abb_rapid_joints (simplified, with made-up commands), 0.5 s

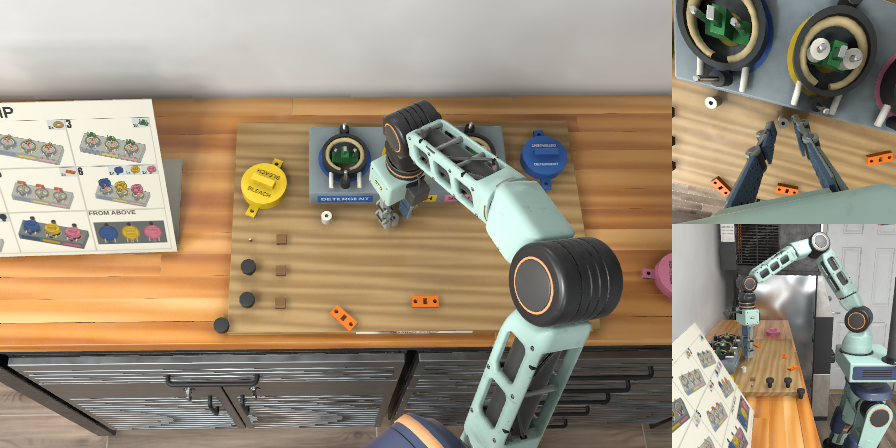R joints 27 29 46 102 -24 59 -3, 505 64 57, 0 1 -100, 49 -87 0, 30. Torso joints 440. Base. Camera -56 188 1239, 42 -1 -91, -1 -100 1
MoveAbsJ [27.4,29.4,45.6,101.6,-23.7,59.2,-2.6], v10, fine, tool0;
g_MoveTo 29.6;
Set_torso [440.5];
Set_base [0.0,0.0,0.0];

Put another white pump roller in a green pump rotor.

MoveAbsJ [27.2,29.8,45.2,102.1,-24.2,58.2,-2.3], v20, fine, tool0;
